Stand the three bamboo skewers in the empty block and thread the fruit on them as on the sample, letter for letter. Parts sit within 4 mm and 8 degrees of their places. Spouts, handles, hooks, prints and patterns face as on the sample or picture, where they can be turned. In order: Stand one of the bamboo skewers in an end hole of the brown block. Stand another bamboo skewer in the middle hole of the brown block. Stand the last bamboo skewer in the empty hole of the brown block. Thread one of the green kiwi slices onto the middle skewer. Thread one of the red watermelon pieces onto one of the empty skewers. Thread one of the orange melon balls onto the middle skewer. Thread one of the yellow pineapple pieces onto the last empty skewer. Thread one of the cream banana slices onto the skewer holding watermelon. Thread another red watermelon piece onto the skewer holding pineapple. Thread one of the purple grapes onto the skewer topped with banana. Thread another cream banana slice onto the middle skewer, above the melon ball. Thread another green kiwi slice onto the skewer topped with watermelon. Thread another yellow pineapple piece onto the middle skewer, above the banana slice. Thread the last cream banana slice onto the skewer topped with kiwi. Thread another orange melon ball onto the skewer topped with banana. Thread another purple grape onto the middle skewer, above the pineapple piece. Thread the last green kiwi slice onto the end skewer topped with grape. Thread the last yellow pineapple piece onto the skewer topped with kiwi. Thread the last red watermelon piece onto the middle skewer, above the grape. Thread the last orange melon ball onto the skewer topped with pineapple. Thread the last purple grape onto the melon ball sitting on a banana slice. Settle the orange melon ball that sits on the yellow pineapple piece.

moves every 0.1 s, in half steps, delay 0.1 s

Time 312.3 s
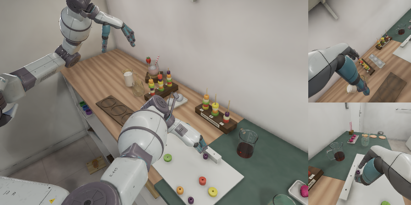C537 R526672389540588525554499416015t522534653i523583655m508555593e456609291 L445592486500600500405500469119t521514652i530370654m506370654e356616533

R497508485
hold
hold
hold
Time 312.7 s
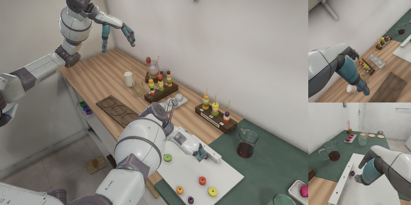C537 R525675384540588525554499416015t522534653i523583655m508555593e454610286 L445593486500600500405500469119t521514652i530370654m506370654e356616533

R512506504500498500500
R525514509
R535524511
R536528512
